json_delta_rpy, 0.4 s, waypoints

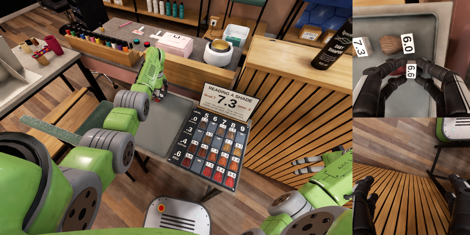R 357 -504 75, 0 0 -100, 0 100 0, 126, tips 18 -74 147, 18 74 147, -18 74 147, -18 -74 147. L 684 215 23, 0 0 -100, 95 -32 0, 14, tips 19 15 146, 18 -15 146, -18 -15 146, -18 15 146. Base. Head 10 56. Camera 104 12 697, 54 10 -83, 18 -98 0

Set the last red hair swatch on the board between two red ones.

{"right": {"position": {"x": 0.1, "y": 0.0, "z": 0.0}, "rotation": {"roll": 0.0, "pitch": -0.1, "yaw": 0.0}}, "left": {"position": {"x": -21.5, "y": -16.0, "z": 35.2}, "grip": 0.08, "thumb": {"thumb_x": 0.0, "thumb_y": -1.1, "thumb_z": -0.4}, "index": {"index_x": 0.0, "index_y": 2.2, "index_z": -0.7}, "middle": {"middle_x": 0.0, "middle_y": 2.0, "middle_z": -0.6}, "ring": {"ring_x": 0.0, "ring_y": -2.6, "ring_z": -0.7}}, "base": {"forward": 0.0, "left": -0.1, "turn_left": 0.0}}
